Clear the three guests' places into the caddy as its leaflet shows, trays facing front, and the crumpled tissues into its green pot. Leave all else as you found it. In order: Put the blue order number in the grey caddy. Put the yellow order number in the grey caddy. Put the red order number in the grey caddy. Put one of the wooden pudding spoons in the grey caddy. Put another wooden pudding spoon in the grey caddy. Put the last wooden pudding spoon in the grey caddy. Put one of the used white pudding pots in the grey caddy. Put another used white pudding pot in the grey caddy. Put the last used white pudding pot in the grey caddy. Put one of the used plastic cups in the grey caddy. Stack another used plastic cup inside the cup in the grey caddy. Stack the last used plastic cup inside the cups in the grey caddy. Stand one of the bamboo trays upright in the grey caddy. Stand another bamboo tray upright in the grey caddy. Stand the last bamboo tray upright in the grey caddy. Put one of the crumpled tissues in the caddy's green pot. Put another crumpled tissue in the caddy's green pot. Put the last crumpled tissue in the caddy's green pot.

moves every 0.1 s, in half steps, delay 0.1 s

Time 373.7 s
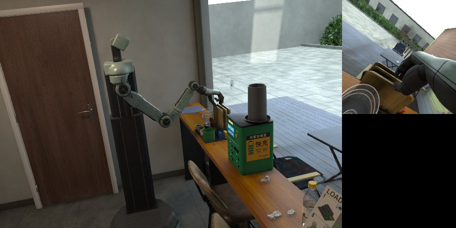C519 R578666786531595507594468515022t519534650i530579652m508572648r487548580e470678754

Rt501458500i495541499m499478452
Rt501465497i492533495m500489454
Rt500476496i493519495m501499474
Ri495508497m501500491
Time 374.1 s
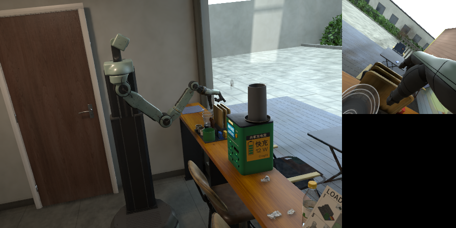C519 R578666786531595507594468515075t520491649i522619650m507552595r487548580e470678754

Ri497506498m501501495
hold
R493500491500504500500t500504501i499495501m500501497
R483502472500508502500t500508501i499490501
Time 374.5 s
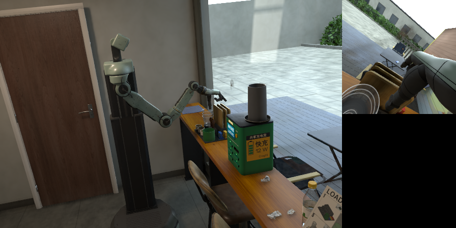C519 R577666785531595507594468514081t519488648i520623649m508553590r487548580e470678754

R473504455502512504500t500511501i500489501
R466504440504518504500t500511500i500490500
R458506427502522504500t500511500i500491500
R449506416501524506500t500510500i500490500
